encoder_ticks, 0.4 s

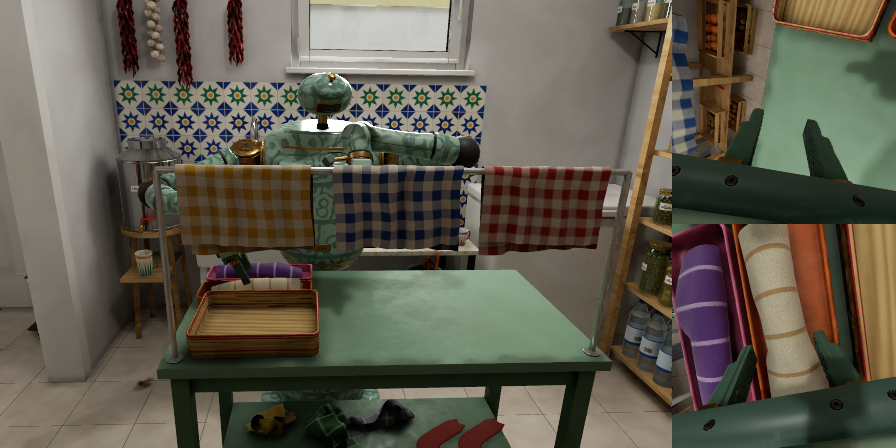R joints 71 59 -69 114 128 -100 -10, 407 -212 77, -18 36 -92, 98 6 -17, 61. L joints 111 31 -82 121 113 -120 39, 485 92 274, 57 1 -82, -82 0 -57, 43. Torso joints 300. Base. Camera 1602 -26 596, -95 5 -30, 4 100 2
2853,2716,1268,3340,3503,913,1931,61,3312,2398,1118,3429,3333,680,2491,43,300,0,0,2048

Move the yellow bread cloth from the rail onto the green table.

2893,2727,1272,3333,3560,874,1944,61,3312,2398,1118,3429,3333,679,2491,43,300,0,0,2048
